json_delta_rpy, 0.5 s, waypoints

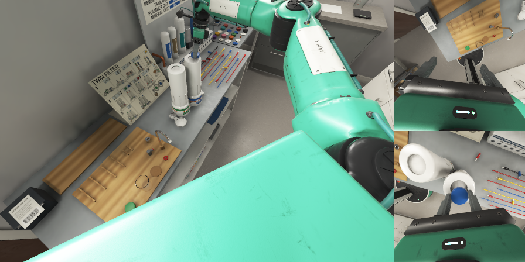R 794 -342 335, 7 16 -98, 89 -45 0, 41. L 403 298 549, 0 0 -100, 0 -100 0, 110. Base. Head -25 57. Camera 119 -30 749, 49 -24 -84, -43 -90 0

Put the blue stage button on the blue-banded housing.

{"right": {"position": {"x": 6.1, "y": 13.0, "z": -10.2}, "rotation": {"roll": 0.3, "pitch": -0.1, "yaw": 0.0}, "grip": 0.28}, "left": {"position": {"x": -0.1, "y": 0.2, "z": 0.0}, "rotation": {"roll": -0.1, "pitch": 0.0, "yaw": 0.0}}, "head": {"pan": 0.1, "tilt": -0.1}}
